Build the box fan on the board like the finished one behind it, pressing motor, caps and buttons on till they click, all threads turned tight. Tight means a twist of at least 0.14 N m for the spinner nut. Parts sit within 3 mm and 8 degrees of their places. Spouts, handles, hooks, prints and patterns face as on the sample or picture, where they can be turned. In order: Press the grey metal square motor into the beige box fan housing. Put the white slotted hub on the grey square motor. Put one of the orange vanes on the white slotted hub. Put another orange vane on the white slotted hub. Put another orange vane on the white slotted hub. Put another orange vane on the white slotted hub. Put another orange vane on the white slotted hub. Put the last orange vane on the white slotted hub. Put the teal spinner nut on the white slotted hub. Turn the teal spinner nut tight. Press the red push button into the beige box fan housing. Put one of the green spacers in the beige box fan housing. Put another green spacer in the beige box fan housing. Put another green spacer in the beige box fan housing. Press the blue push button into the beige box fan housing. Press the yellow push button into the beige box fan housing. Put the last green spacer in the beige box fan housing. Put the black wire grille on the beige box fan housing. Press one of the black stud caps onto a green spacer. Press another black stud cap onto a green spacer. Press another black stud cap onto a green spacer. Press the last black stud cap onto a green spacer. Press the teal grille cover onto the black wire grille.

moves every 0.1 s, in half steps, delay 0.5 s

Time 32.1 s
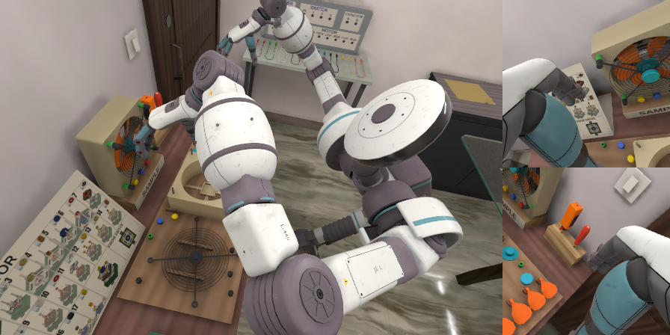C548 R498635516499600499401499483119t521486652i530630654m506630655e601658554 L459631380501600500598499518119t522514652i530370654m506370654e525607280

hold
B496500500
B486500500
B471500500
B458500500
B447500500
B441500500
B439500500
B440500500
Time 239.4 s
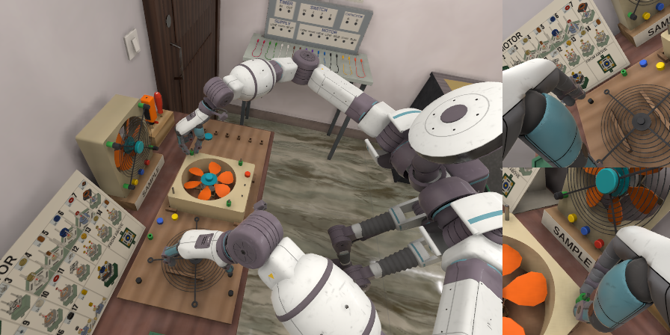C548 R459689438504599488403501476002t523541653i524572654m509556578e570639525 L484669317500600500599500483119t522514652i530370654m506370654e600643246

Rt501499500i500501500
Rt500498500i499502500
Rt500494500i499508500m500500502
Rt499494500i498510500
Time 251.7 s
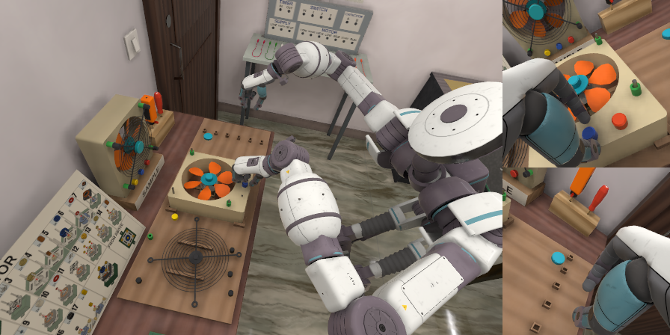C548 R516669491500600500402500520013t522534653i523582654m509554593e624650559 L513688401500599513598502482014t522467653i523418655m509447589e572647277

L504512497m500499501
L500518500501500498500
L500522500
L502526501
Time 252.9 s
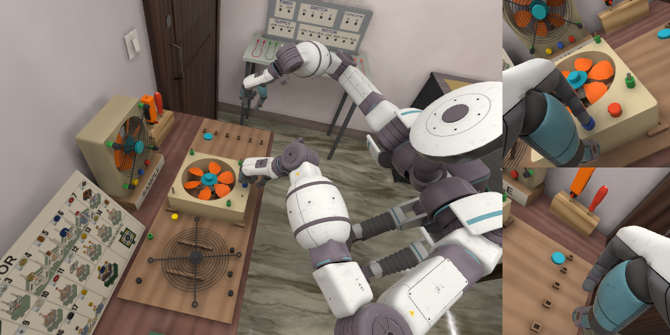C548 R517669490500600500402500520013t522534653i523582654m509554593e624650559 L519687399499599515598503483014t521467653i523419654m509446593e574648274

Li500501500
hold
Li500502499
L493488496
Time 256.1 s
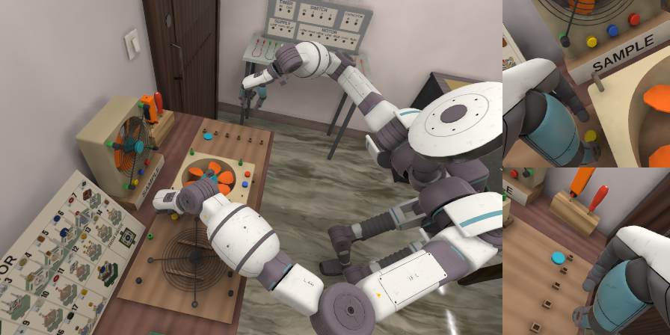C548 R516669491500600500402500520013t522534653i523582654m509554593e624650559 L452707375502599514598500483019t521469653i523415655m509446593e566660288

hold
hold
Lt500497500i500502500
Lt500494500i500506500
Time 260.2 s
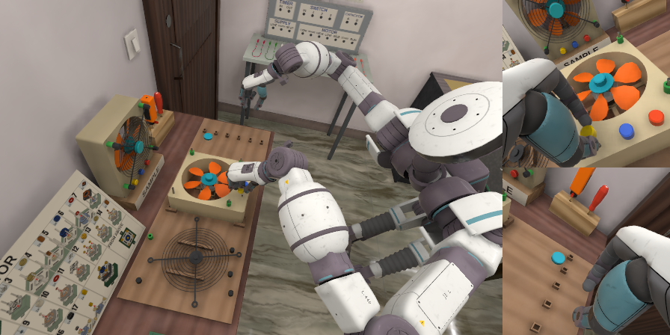C548 R516669491500600500402500520013t522534653i523582654m509554593e624650559 L509684388502599514599501483007t522461653i524425654m509444579e577647269

L500506500
L502510501497500501500
L502512501
L500512500
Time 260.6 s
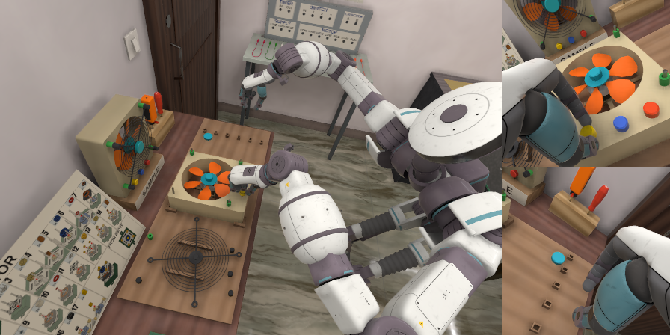C548 R516669491500600500402500520013t522534653i523582654m509554593e624650559 L510686389502599514598500483007t522461653i524425654m509444579e578647268

L500512500
L500510500
L500506500
hold
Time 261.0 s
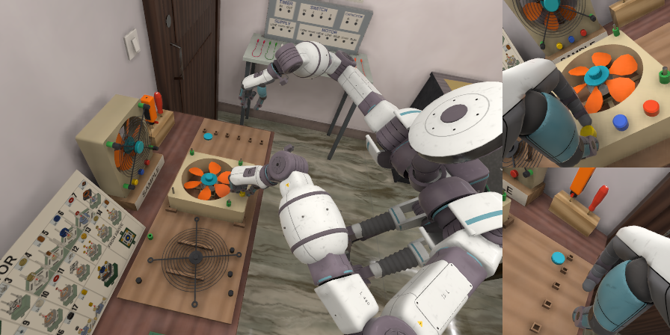C548 R516669490500600500402500520013t522534653i523582654m509554593e624650559 L510688389502599513598501483007t522461653i524425654m509444579e577647269

hold
L500500500t501491498i501509498
Lt500496499i500504499
Lt500501500i500500499
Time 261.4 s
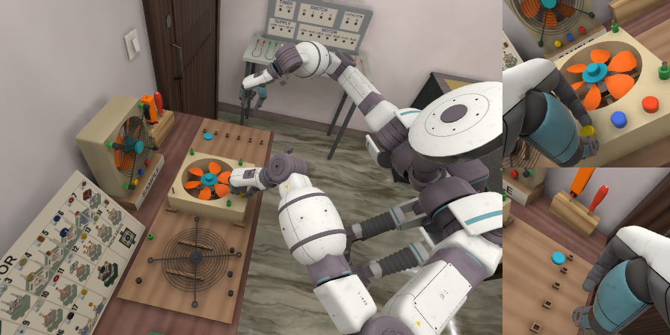C548 R516669490500600500402500520013t522534653i523582654m509554593e624650559 L510690389502599512598500483007t522461653i524425654m509444579e577649269

Li500499500
Lt500501500
Li500499500
Lt500502500i500498500
Lt500503500
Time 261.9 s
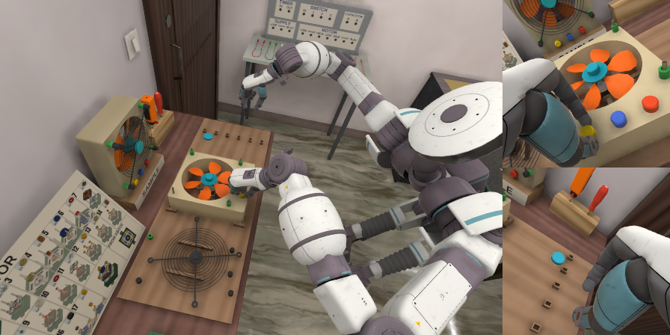C548 R516669491500600500402500520013t522534653i523582654m509554593e624650559 L510690389502599512598501483007t522461653i524424655m509444579e577649269

hold
Lt500501500i499498500m500501506
Li499498500m500500507
L502490501i499498500
L503480499m500501506
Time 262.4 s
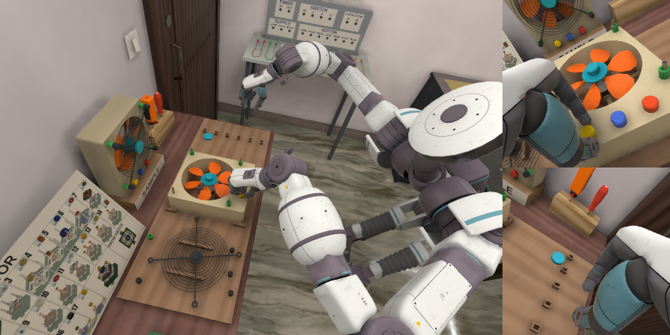C548 R516669491500600500402500520013t522534653i523582654m509554593e624650559 L510690389502599512598501483010t521463653i524422655m509444579e577649269

L510476498t500501500i500499500m500501503
L519480494m499500503
L526488493503500499500m499500503
L528494494e512492486
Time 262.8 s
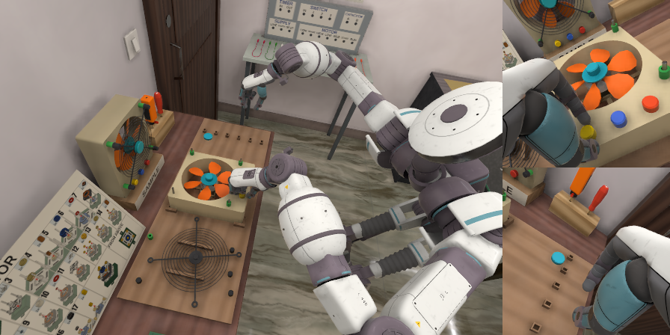C548 R516669491500600500402500520013t522534653i523582654m509554593e624650559 L510690389502599512598501483013t521466653i523419655m509445584e577649269

L521502495
L510506498501500498500m500500502
L503514499
L500518500
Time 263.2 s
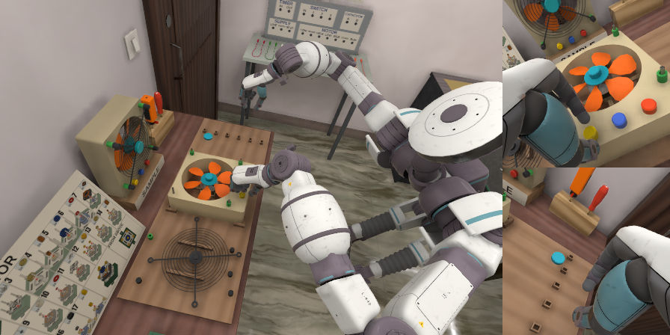C548 R516669491500600500402500520013t522534653i523582654m509554593e624650559 L513686388501599512598501483014t521466653i523418655m509445589e578647268

L500520500
L502528501
L502534501
L500540500
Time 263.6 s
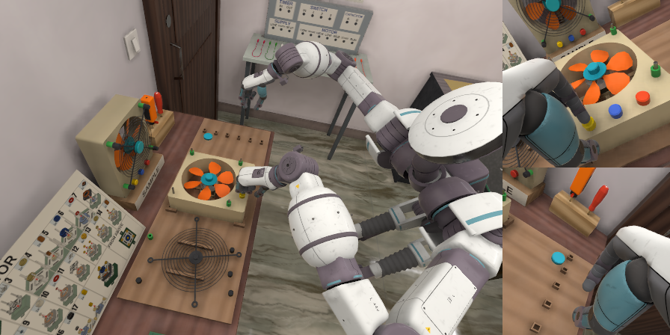C548 R516669491500600500402500520013t522534653i523582654m509554593e624650559 L517686387502599514599500483014t521466653i523417655m508446591e580647265

L500544500
Li499498502
L503522499i499497502
L500496500e496482509
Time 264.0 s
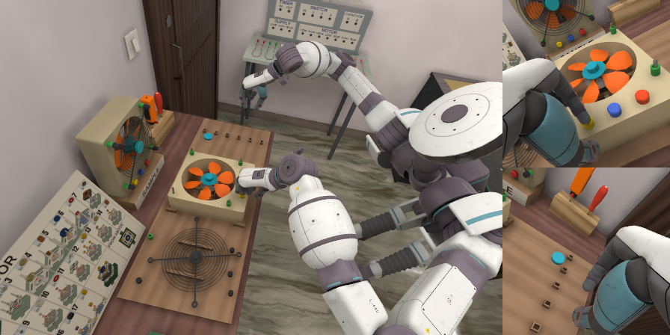C548 R516669491500600500402500520013t522534653i523582654m509554593e624650559 L517687387501599515598502483014t521466653i523419654m508446592e580648265

L498490499i499498501
hold
Li500501499
L502496501
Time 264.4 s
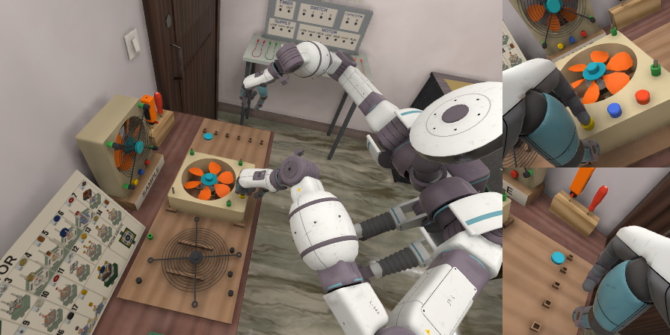C548 R517669491500600500402500520013t522534653i523582654m509554593e624650559 L517688387498599515598504483014t521466653i523419654m508446593e580649265

hold
hold
L495480497
L485460495
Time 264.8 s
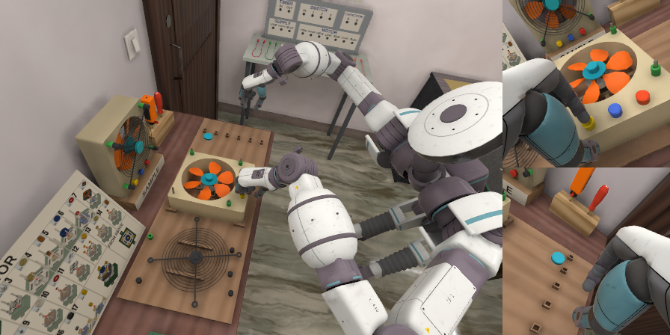C548 R516670491500600500402500520013t522534653i523582654m509554593e624650559 L517686387502599514598500483015t521466653i522416656m508446593e580647265

L457452483
L428462471e496486507
L407482463e497492505
L401500462
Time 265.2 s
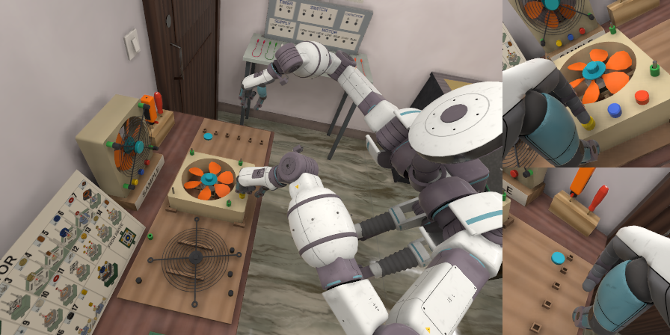C548 R516669491500600500402500520013t522534653i523582654m509554593e624650559 L517686387503599514598500483014t521466653i523418655m508445593e580646265

L400512459
L400524459
L401528462e484518519
L401532462e482516522
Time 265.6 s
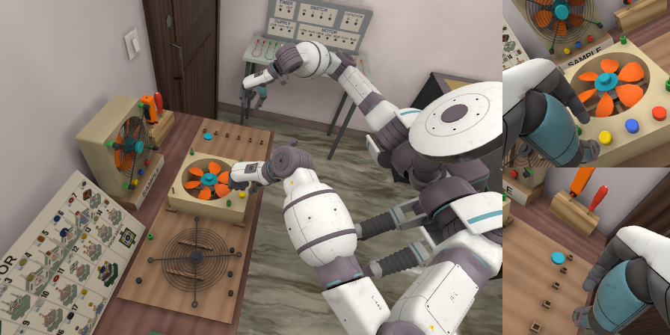C548 R516669491500600500402500520013t522534653i523582654m509554593e624650559 L508677384503599514598500483014t521466653i523418655m508445593e580643266

L403536461e481520524
L405538462e479522530
L405542462e476524535
L404544463e472524542
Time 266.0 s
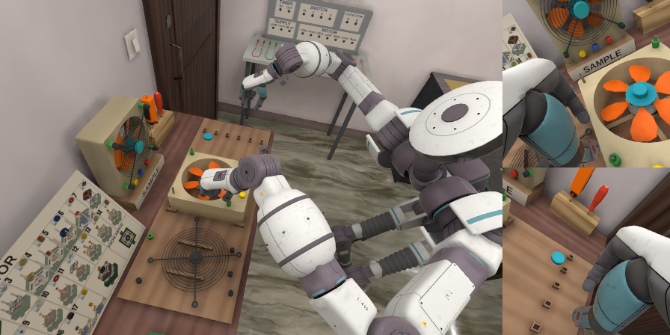C548 R516669491500600500402500520013t522534653i523582654m509554593e624650559 L487679375503599514598499482014t521466653i523418655m508445593e577646269

L406548464e473526545
L409550463e473526549
L418550468
L431550472
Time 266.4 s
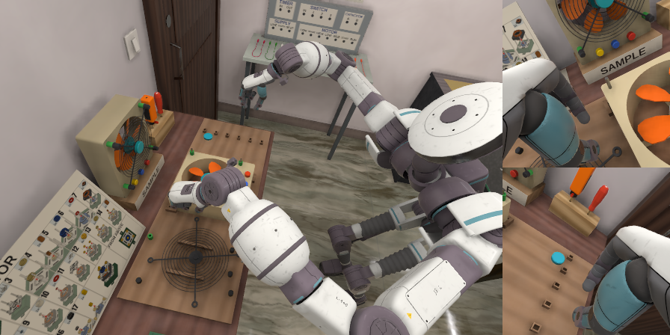C548 R516669491500600500402500520013t522534653i523582654m509554593e624650559 L466686366503599514598499482014t521466653i523418655m508445593e573650274

L459546484
L482538496
L496522500
hold
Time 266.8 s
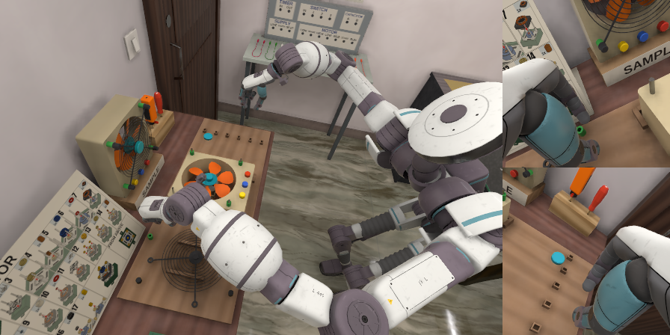C548 R516669491500600500402500520013t522534653i523582654m509554593e624650559 L446695358503599514598499482014t521466653i523418655m508445593e567655284

hold
hold
L500512500
L500520500
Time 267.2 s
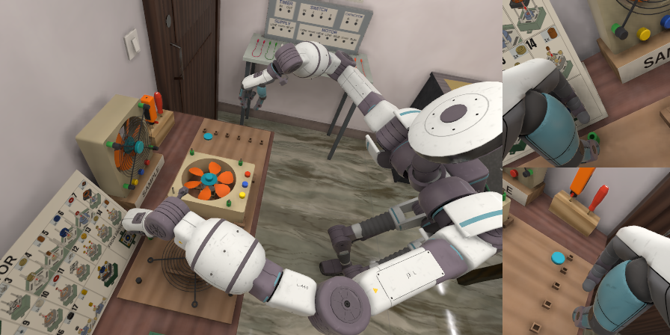C548 R516670491500600500402500520013t522534653i523582654m509554593e624650559 L437705354503599514598500483015t521466653i523418655m508445593e564660292

L500524500
L500522500
L502514501
hold
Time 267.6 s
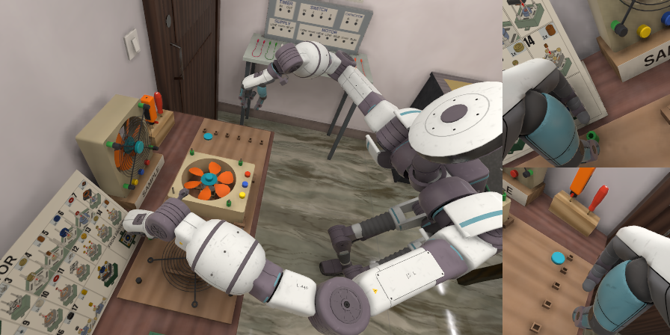C548 R516669491500600500402500520013t522534653i523582654m509554593e624650559 L436705354502599514598500483015t521466653i523418655m508445593e564661292

hold
Li500501500
Lt500497500i500504500
hold
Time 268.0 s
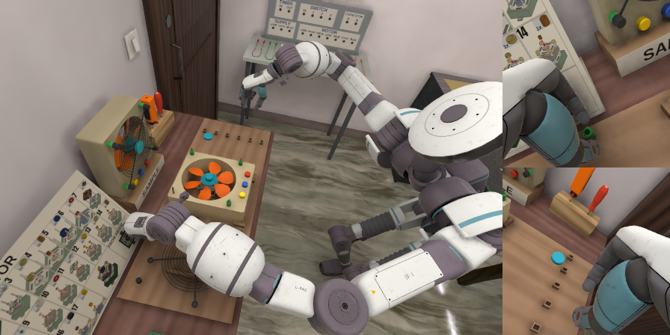C548 R516669491500600500402500520013t522534653i523582654m509554593e624650559 L436710354502599514598500483015t521466653i523418655m508445593e564663291

Li500505500
Lt500497500i500505500
Li501505500
Lt500497501i501505500
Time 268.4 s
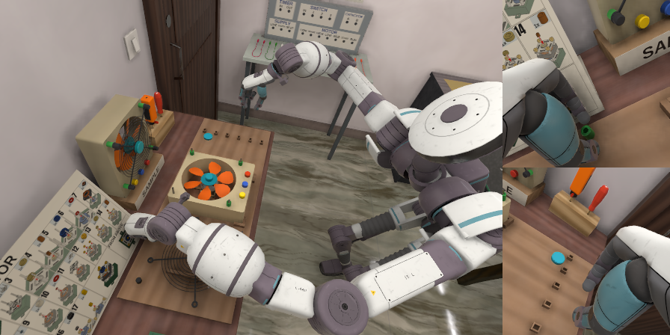C548 R516669491500600500402500520013t522534653i523582654m509554593e624650559 L437710354502599514599500483014t521466653i523418655m508445593e564663291

Lt500497501i501505500
Lt500496500i500505500
Lt500498499i500502499
Lt500495498i500504498m500500499
